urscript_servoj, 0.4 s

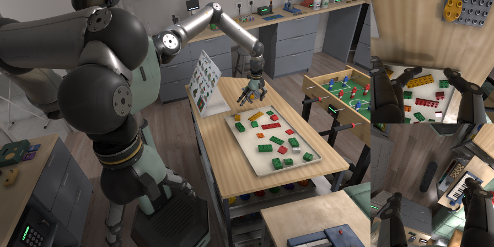R joints 136 12 -146 58 -84 59 26, 631 -263 1284, 0 0 -100, 0 100 0, 126, tips 0 -75 145, 23 74 147, 0 74 147, -23 74 147. L joints 37 103 -80 93 -47 9 -37, 240 676 864, -1 0 -100, 51 86 0, 44, tips 0 33 144, 23 -100 131, 0 -29 146, -23 -102 129. Torso joints 803. Base. Camera 870 -324 1631, -65 47 -60, 68 71 -17
servoj([2.3697, 0.2037, -2.5553, 1.0119, -1.4597, 1.0352, 0.4558]) # right
rq_move(0) # right
set_thumb([0.000, -0.075, 0.145]) # right
set_index([0.023, 0.074, 0.147]) # right
set_middle([0.000, 0.074, 0.147]) # right
set_ring([-0.023, 0.074, 0.147]) # right
servoj([0.6399, 1.8040, -1.4006, 1.6196, -0.8242, 0.1496, -0.6419]) # left
rq_move(166) # left
set_thumb([0.000, 0.033, 0.144]) # left
set_index([0.023, -0.100, 0.131]) # left
set_middle([0.000, -0.029, 0.146]) # left
set_ring([-0.023, -0.102, 0.129]) # left
set_torso([0.803])
set_base([0.000, 0.000, 0.0000])

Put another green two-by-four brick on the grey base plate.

servoj([2.3705, 0.2042, -2.5542, 1.0131, -1.4601, 1.0346, 0.4568]) # right
servoj([0.6557, 1.7774, -1.3325, 1.9125, -0.8959, -0.0469, -0.3641]) # left
rq_move(157) # left
set_thumb([0.000, 0.034, 0.145]) # left
set_index([0.023, -0.103, 0.129]) # left
set_middle([0.000, -0.033, 0.147]) # left
set_ring([-0.023, -0.103, 0.129]) # left
set_base([0.000, 0.000, 0.0001])
